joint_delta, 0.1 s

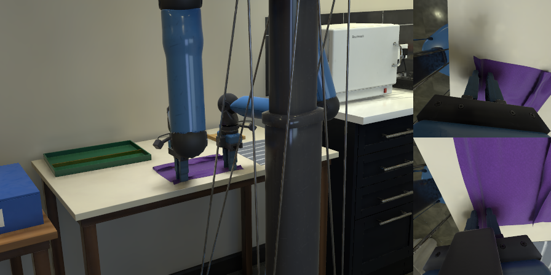R joints -30 -24 120 0 -96 -48, 256 -112 13, 0 0 -100, 98 -21 0, 22. L joints -33 -16 114 0 -98 -69, 293 76 13, 0 0 -100, 98 -21 0, 19. Torso joints 722. Base. Camera -956 1025 568, 73 -63 -26, -66 -75 -4

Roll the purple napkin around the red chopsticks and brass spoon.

R510506491500502489490 L505507490500503495495 B500500500
